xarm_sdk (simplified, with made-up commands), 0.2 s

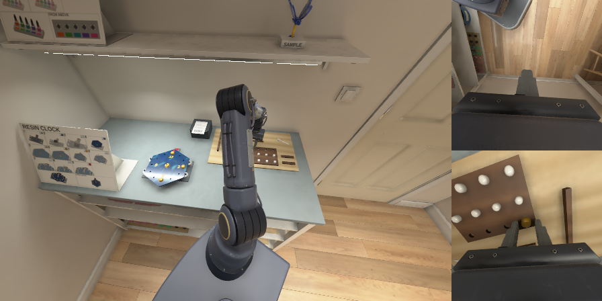R 257 -645 41, 0 0 -100, 95 32 0, 32. L 171 379 252, 1 0 -100, -48 88 0, 0. Base. Head -54 49. Camera 18 -65 687, 39 -53 -75, -81 -59 0
right.set_servo_cartesian([257.3, -644.9, 40.8, 179.9, -0.2, 108.7])
right.set_gripper_position(244)
left.set_servo_cartesian([171.0, 378.9, 251.9, -179.8, 0.3, -151.3])
left.set_gripper_position(0)
base.move(0.0, 0.0, 0.0)
head.move(-53.7, 48.6)

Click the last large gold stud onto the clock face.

right.set_servo_cartesian([257.4, -645.0, 31.7, 179.9, -0.1, 108.7])
left.set_servo_cartesian([171.0, 379.1, 251.8, -179.8, 0.3, -151.3])
head.move(-53.6, 48.6)
